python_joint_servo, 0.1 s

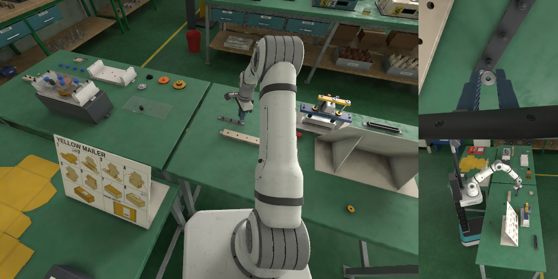R joints 4 52 86 0 41 74, 673 -46 56, 1 -1 -100, 98 21 1, 20. Torso joints 591. Base. Head -2 53. Camera -2 148 764, 60 -2 -80, -4 -100 0
arm.servo_j([0.074, 0.902, 1.509, -0.007, 0.722, 1.291])
arm.gripper.move(0.020)
torso.move(0.591)
base.move(0.000, 0.000, 0.000)
head.move(-0.035, 0.932)

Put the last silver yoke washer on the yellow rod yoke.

arm.servo_j([0.129, 0.857, 1.504, -0.006, 0.775, 1.235])
arm.gripper.move(0.000)
head.move(-0.034, 0.932)
